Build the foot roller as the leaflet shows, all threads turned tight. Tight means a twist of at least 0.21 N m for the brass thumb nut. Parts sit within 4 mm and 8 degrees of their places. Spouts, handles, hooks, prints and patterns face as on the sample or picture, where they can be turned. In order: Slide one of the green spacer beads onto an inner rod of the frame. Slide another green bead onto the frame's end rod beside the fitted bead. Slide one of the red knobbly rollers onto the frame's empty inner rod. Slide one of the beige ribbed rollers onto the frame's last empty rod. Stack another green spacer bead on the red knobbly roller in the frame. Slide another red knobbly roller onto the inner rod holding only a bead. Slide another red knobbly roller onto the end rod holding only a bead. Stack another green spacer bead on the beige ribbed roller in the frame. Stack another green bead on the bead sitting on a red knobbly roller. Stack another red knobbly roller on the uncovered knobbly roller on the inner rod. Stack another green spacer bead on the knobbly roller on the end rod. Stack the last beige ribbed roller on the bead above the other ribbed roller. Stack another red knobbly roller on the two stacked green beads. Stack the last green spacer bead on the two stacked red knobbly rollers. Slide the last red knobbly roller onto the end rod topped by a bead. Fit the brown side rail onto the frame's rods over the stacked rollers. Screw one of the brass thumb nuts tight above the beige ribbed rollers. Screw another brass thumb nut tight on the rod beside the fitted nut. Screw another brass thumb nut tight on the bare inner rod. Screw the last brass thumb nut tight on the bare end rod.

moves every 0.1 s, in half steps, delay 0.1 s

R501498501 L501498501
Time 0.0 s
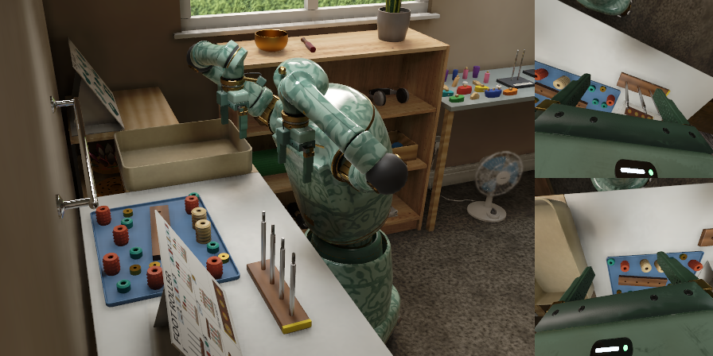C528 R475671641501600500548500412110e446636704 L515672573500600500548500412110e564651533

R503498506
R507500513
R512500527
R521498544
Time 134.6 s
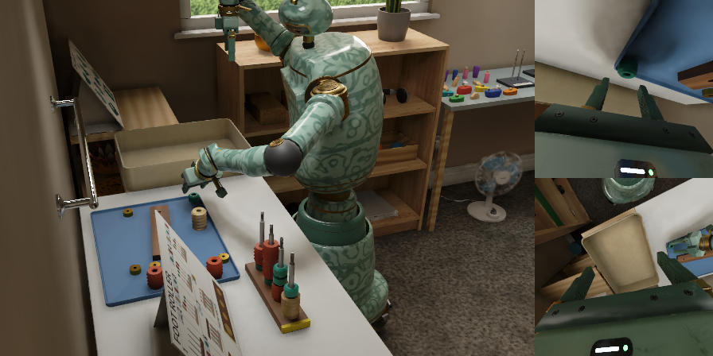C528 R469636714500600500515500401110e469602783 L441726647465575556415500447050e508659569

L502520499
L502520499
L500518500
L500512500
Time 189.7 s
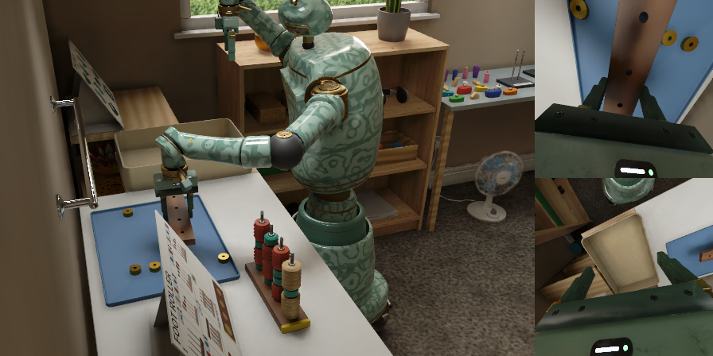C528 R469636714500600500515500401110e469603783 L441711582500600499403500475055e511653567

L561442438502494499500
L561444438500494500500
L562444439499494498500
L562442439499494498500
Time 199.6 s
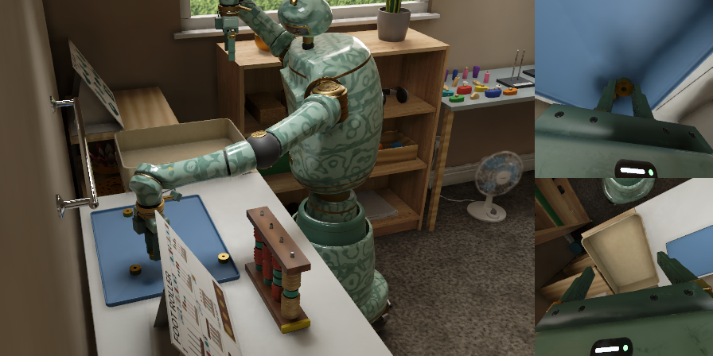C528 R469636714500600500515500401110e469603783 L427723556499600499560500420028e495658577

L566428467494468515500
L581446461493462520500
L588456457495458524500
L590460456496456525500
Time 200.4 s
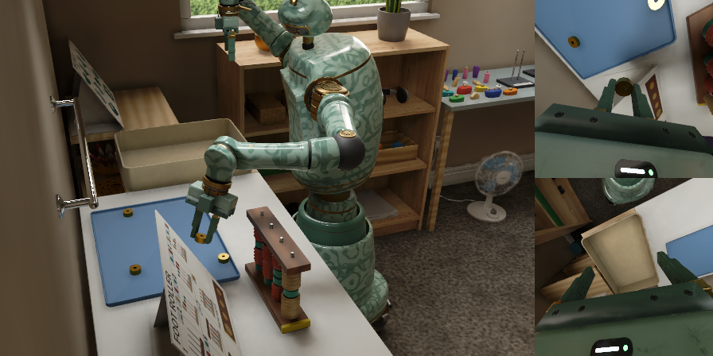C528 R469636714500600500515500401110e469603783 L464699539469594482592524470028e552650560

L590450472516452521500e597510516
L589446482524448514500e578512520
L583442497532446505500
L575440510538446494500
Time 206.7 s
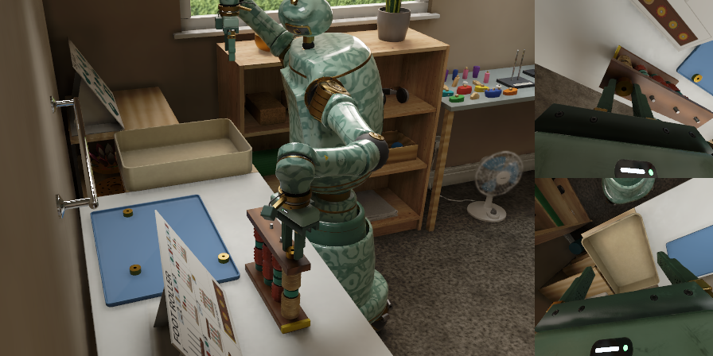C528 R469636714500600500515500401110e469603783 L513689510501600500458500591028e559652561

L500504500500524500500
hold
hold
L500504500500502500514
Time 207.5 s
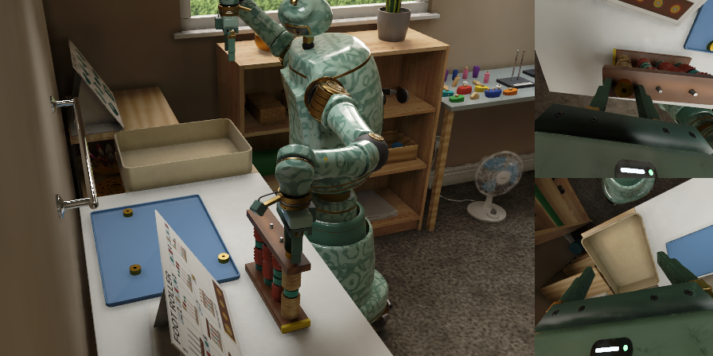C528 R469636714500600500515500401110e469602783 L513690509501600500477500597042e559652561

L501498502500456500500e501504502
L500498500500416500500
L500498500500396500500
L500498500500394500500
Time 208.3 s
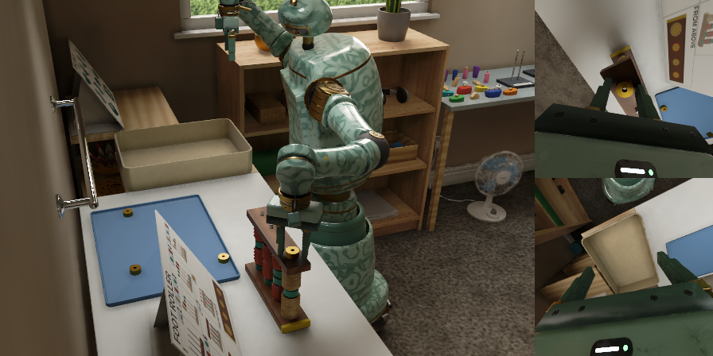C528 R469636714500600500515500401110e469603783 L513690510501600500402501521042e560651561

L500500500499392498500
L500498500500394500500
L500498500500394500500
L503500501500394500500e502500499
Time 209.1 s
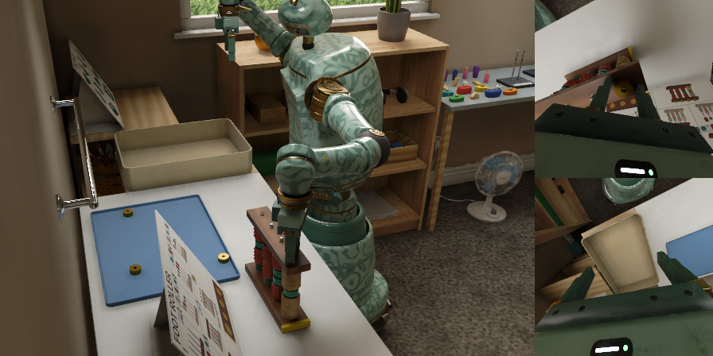C528 R469636714500600500515500401110e468603783 L513690509501600500484500401042e560649561

L501500502500394500500e502502499
L500500500500394500500
L500498500500392500500
L501498502500392500500
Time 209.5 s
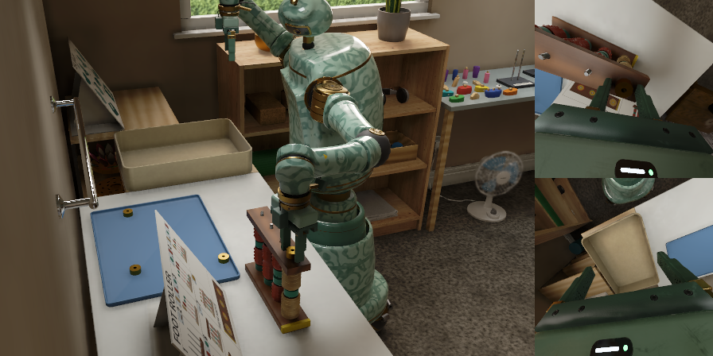C528 R469636714500600500515500401110e468603783 L513690509501600500560499420042e560649561

L501498502500394500500
L500500500500394500500
L500500500500394500500e500502500
L500500500500394500500
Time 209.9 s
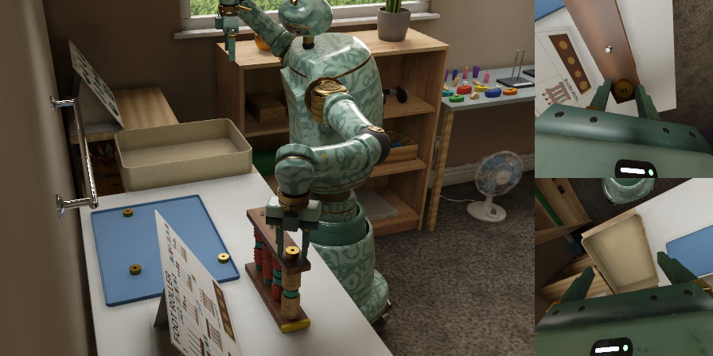C528 R469636714500600500515500401110e468603783 L513689509502600500600498498042e560648561

L500498500500392500500
L501498502500400500500
L503498501498438501500
L502500499498478501500
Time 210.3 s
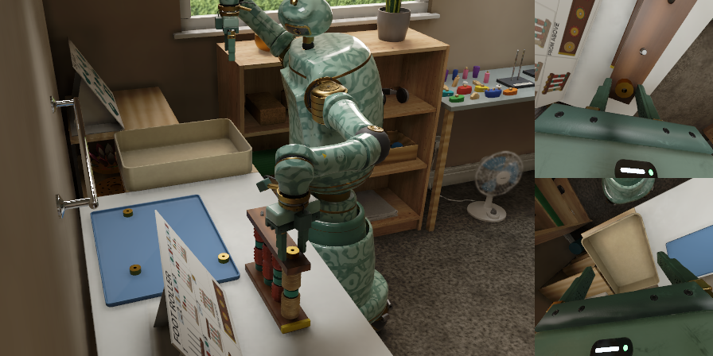C528 R469636714500600500515500401110e468603783 L513689509501600500579499561042e560647561

hold
L500498500500500500460
L501498502500500500460
L501498502500500500469
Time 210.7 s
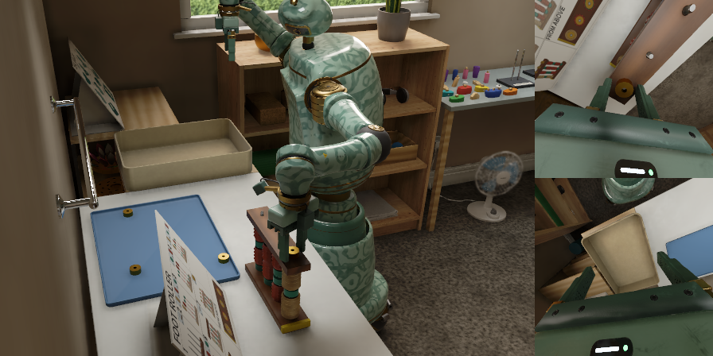C528 R469636714500600500515500401110e468603783 L513689509501600500572499569031e560647562

hold
L500498500500508500500
L500500500500546500500
L500500500500586500500
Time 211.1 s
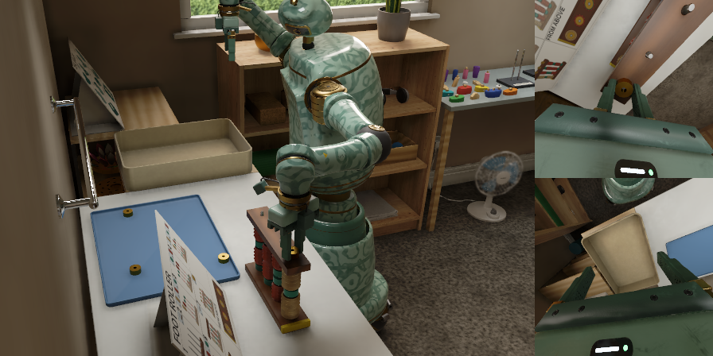C528 R469636714500600500515500401110e468603783 L513689509501600500574499568028e561647562

L500500500500604500500e499510498
L501500502500606500500
L501500502500606500500
L501500502500606500500
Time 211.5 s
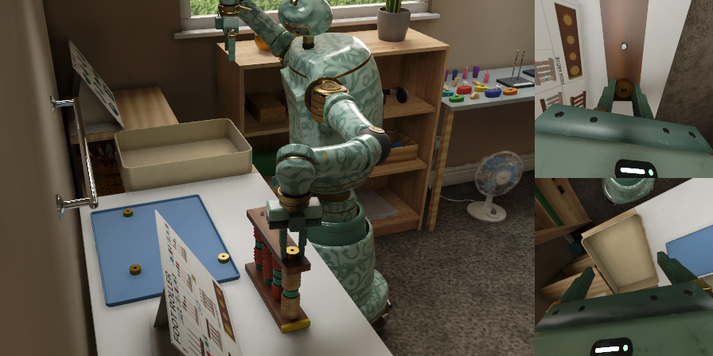C528 R469636714500600500515500401110e468603783 L513690509501600500600499503028e560648562

L500500500499608498500
L500500500499608498500
L500500500500608500500
L500500500500606500500e498510497
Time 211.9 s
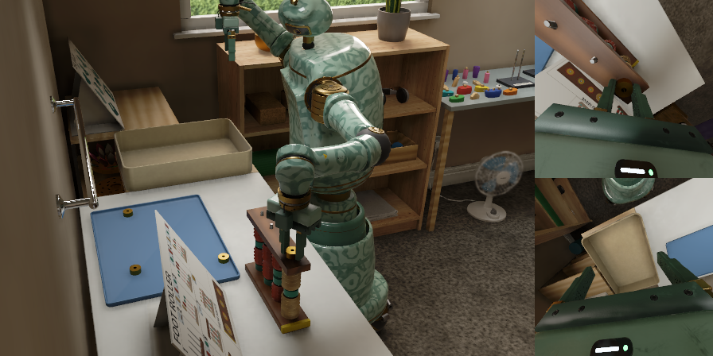C528 R469636714500600500515500401110e468603783 L513690509501600500571499430028e560648561

L500500500499606498500
L500500500500608500500
L500500500500608500500
L500500500498606501500
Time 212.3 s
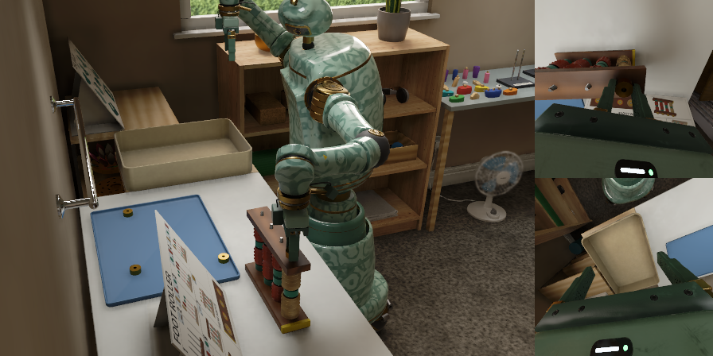C528 R469636714500600500515500401110e468603783 L513690509501600500489500401028e560649561

L500500500500606500500
L500500500500608500500e499508498
L502500499498608501500
L500500500500606500500
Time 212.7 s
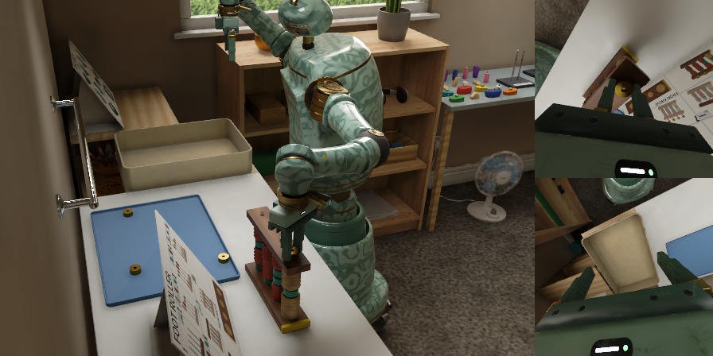C528 R469636714500600500515500401110e468603783 L513690509501600500427501431028e560650561

L500500500500606500500
L500500500500608500500
L500500500500608500500
Re498500501 L500500500500608500500e497510499
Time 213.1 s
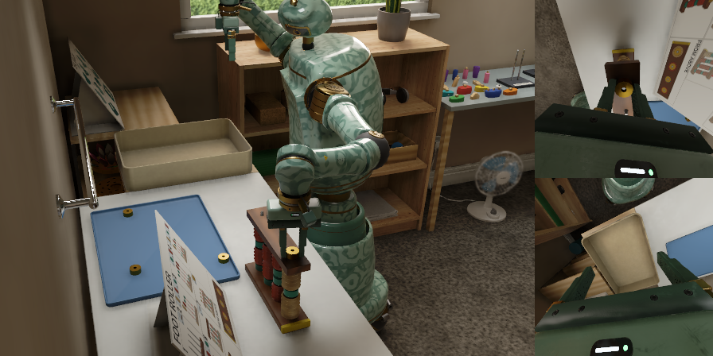C528 R469636714500600500515500401110e468603783 L513690509501600500400501505028e560651561

L500500500500608500500
L500500500500606500500
L500500500500606500500
L500500500500600500500
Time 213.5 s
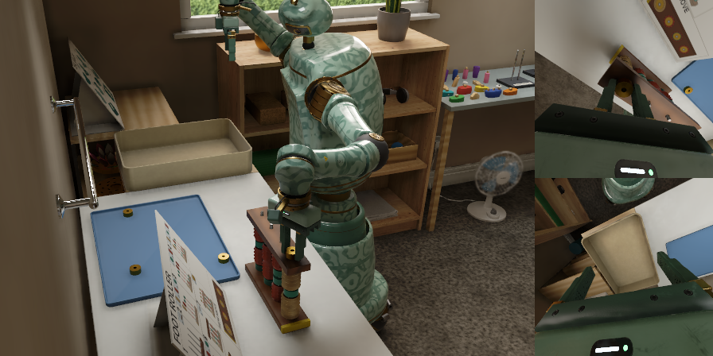C528 R469636714500600500515500401110e468603783 L513690509501600500434501575028e559652561

L500500500500564500500
hold
hold
L500500500500500500500
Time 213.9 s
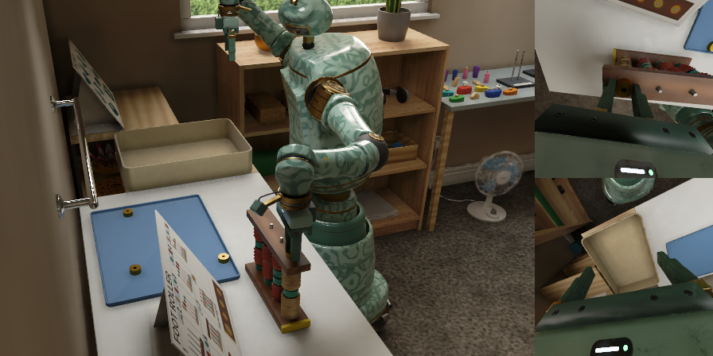C528 R469636714500600500515500401110e468603783 L513690509501600500477500597028e559652561

hold
L500500500500500500514
hold
hold
hold
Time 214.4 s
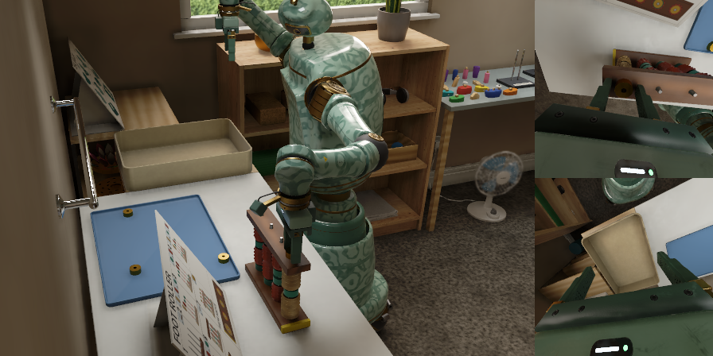C528 R469636714500600500515500401110e468603783 L513690509501600500477500597042e559652561

L501498502500492500500
L500498500500456500500
L500500500500416500500
L500500500500396500500e502500499
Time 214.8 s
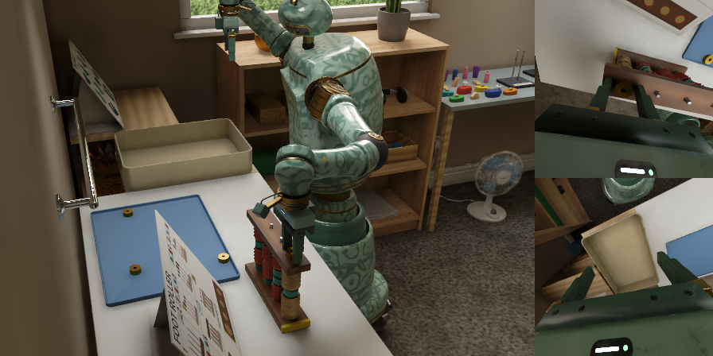C528 R469636714500600500515500401110e468603783 L513690509501600500455500589042e559652561

L503498501500392500500
L503498501500392500500
L500498500500394500500
L500498500498394501500
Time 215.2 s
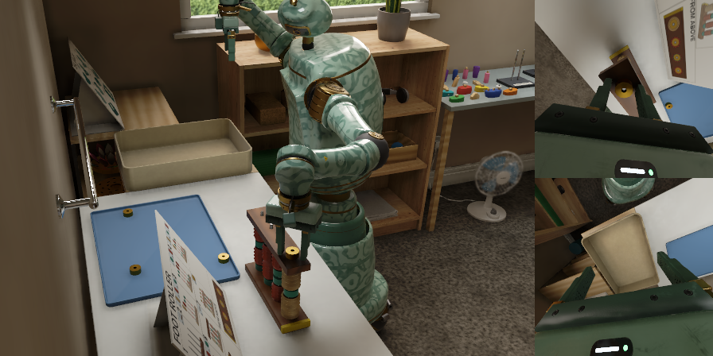C528 R469636714500600500515500401110e468603783 L513690509501600500405501530042e560651561

L500500500500394500500e502502499
L501500502500392500500
L500498500500392500500
L501498502500394500500
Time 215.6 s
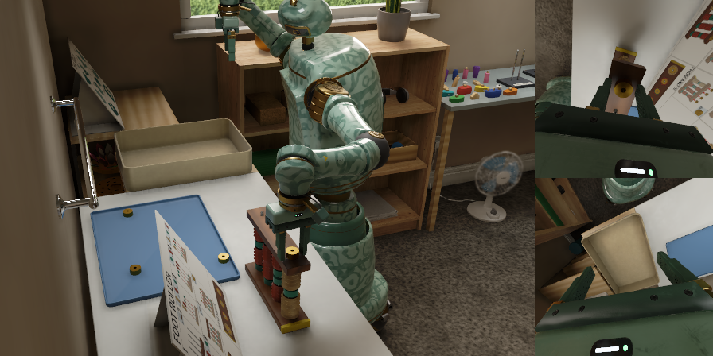C528 R469636714500600500515500401110e468603783 L513690509501600500412500452042e560651561

L501498502500394500500
L500500500500394500500
L500500500500394500500e499500498
L501500502500392500500
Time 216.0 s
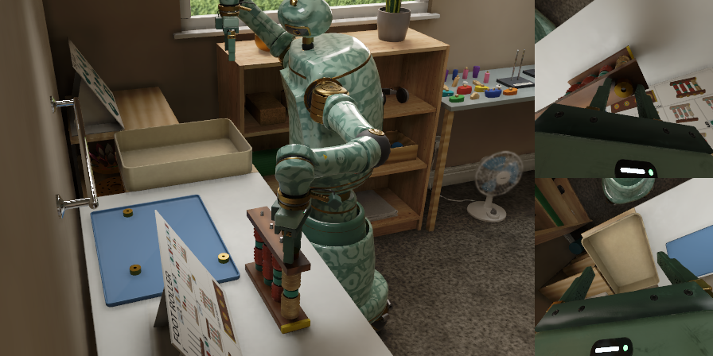C528 R469636714500600500515500401110e468603783 L513690509501600499474500403042e560649562

L501498502500392500500
L501498502500394500500
L500498500500394500500e499500498
L502500499500392500500
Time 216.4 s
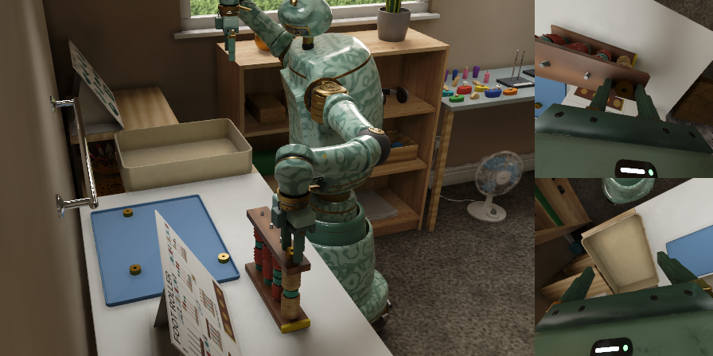C528 R469636714500600500515500401110e468603783 L513690509502600499551499414042e560649562

L500500500500392500500
L501500502500394500500
L501498502500394500500
L503498501500394500500
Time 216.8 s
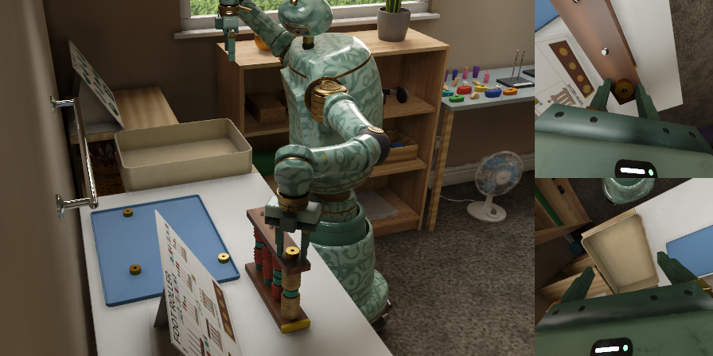C528 R469636714500600500515500401110e468603783 L513690509502600500597498478042e560648561

L500498500498392501500e502502499
L500498500498392501500
L500498500500400500500
L501500502500438500500
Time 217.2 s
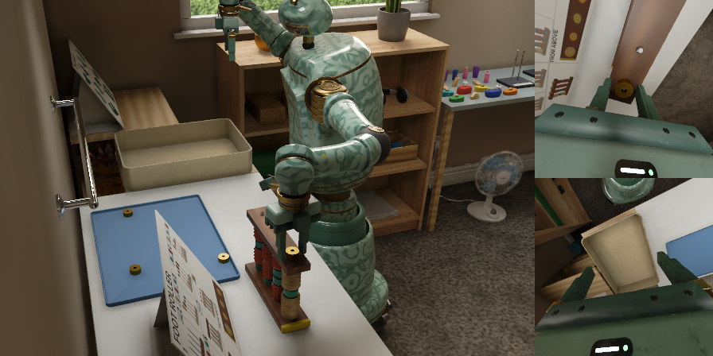C528 R469636714500600500515500401110e468603783 L513690509502600500579499562042e560647561

hold
hold
L502498499500500500460
L502498499500500500460
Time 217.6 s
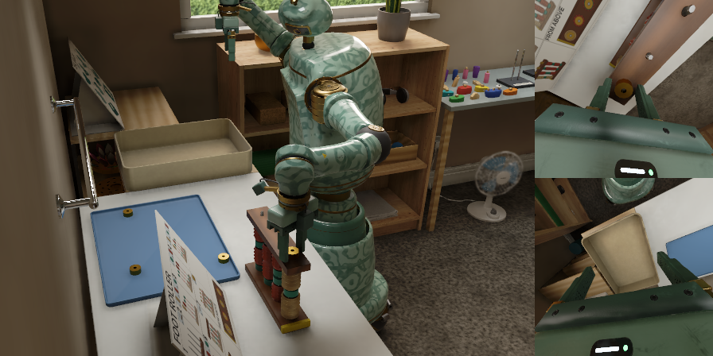C528 R469636714500600500515500401110e468603783 L513690509501600500572499569042e560647562

L500500500500500500466
hold
L500500500500508500500
L500500500500546500500
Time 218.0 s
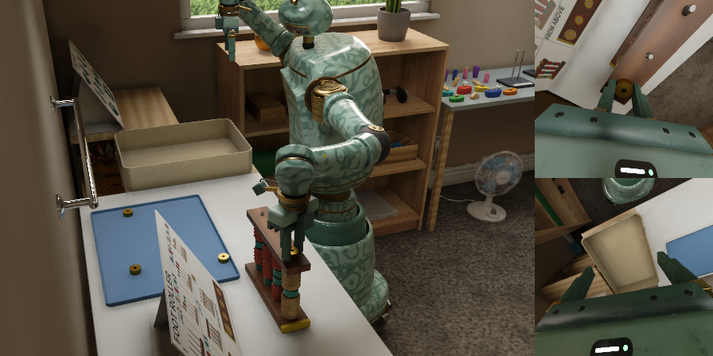C528 R469636714500600500515500401110e468603783 L513690509502600500573499569028e560647562

L500500500500586500500
L500500500500604500500
L500500500500606500500e503510501
L500500500500606500500
